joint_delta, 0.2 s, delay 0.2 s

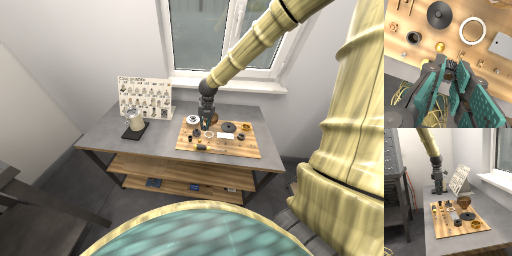R joints 148 20 13 121 -42 -37 53, 624 -229 164, 0 0 -100, -28 -96 0, 17. Torso joints 613. Camera 129 -22 665, 69 -18 -70, -26 -97 0

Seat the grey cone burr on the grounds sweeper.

R458453584420540455500496 T501
